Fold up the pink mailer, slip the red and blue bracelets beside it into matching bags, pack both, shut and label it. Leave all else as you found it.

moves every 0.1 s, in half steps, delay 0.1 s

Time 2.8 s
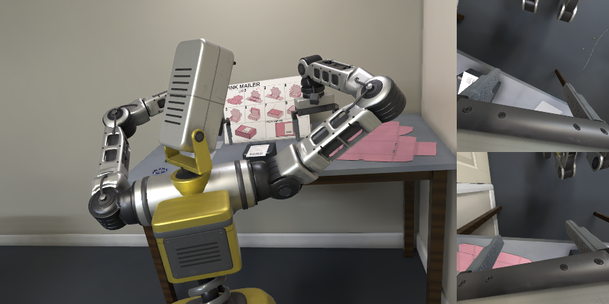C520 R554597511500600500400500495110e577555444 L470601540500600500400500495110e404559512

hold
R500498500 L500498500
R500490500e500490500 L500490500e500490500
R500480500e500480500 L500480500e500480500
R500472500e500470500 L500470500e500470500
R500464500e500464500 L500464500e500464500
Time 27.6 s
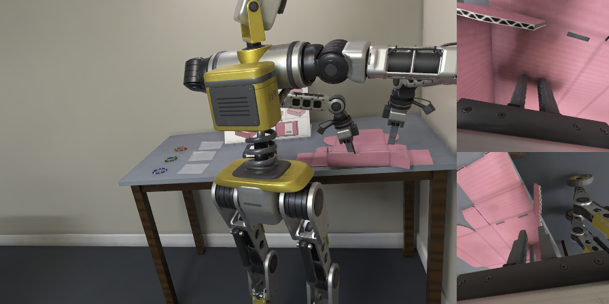C520 R620619532486597519452511413020e632543450 L596641560520598493533500594020e518572584

R516558437498484487500
R518576483
R518578528499498497540
R512546568500500500540
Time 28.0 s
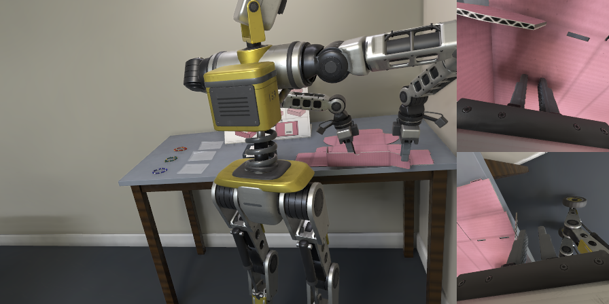C520 R623631516495598517466514407020e631534448 L596641560520598493533500594020e518572584

R500508592500500500538
R460498588
R432496568500500500460
R433496541500500500460 L498526499500500500500
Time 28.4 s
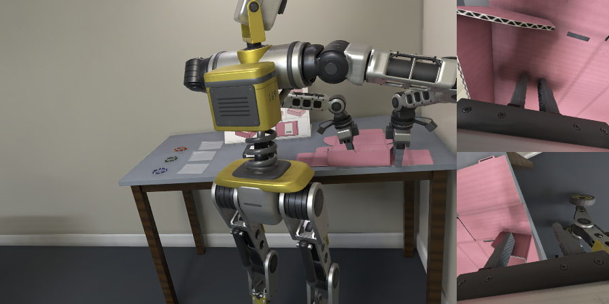C520 R623636529495598517466514407069e630558454 L596641560520598493533500594020e518572584

R458498523500500500460
R481502512500500500472
R494502506
hold
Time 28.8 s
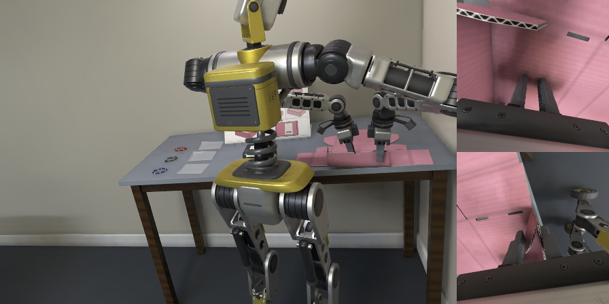C520 R611635537496599516466514407028e629567459 L596641560520598493533500594020e518572584

hold
hold
R501500503501500503513
R502492501
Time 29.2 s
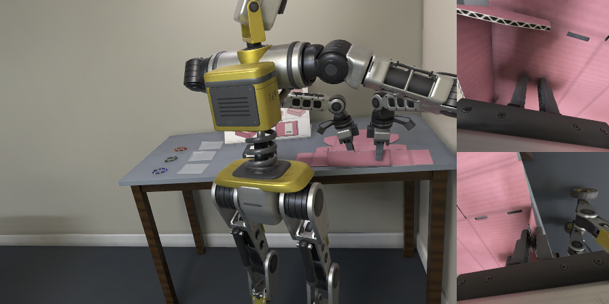C520 R611635537495599516466514407017e629567459 L596641560520598493533500594020e518572584

R504480498
R504446493
R504420490
R504442493
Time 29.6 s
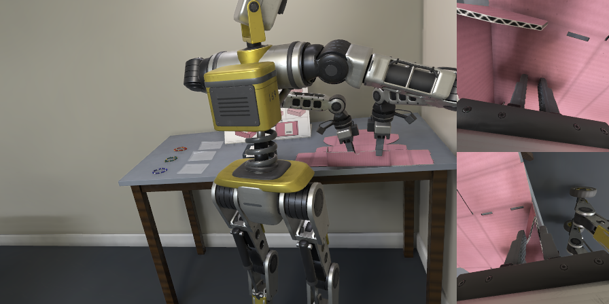C520 R611627536495598517466514407025e630563458 L596641560520598493533500594020e518572584

R504480498
hold
hold
hold
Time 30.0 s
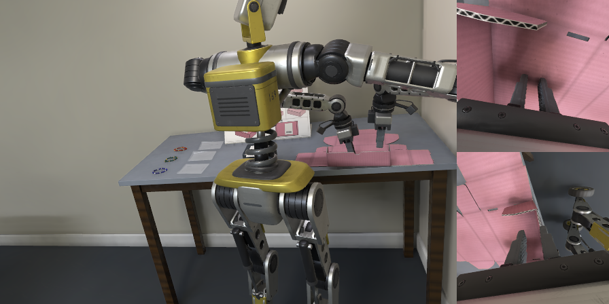C520 R611622535495598517466514407025e631559457 L596641560520598493533500594020e518572584

hold
R502504501
R503504502
hold
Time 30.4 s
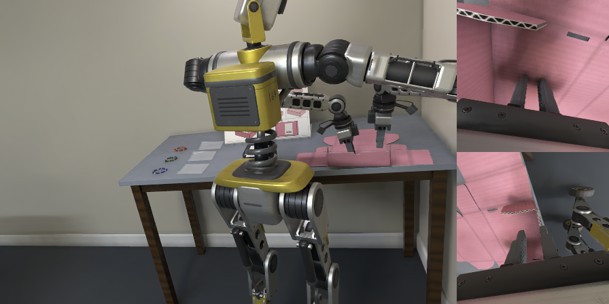C520 R611622535495598517466514407025e631559457 L596641560520598493533500594020e518572584

hold
hold
R543490510500502500500
R582478520498508499540
R588480533496528502540
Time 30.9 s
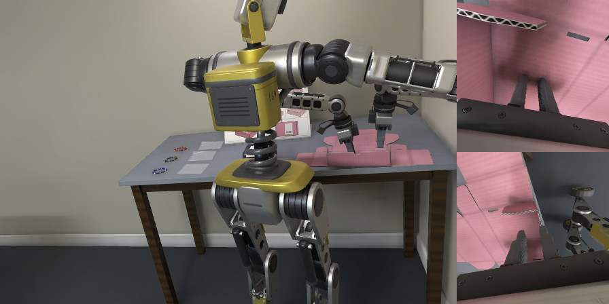C520 R614621536495598517466514407025e631558457 L596641560520598493533500594020e518572584

R569492545494552506530
R552506553490572508500
R541512558489582507500
R534516559489586507500
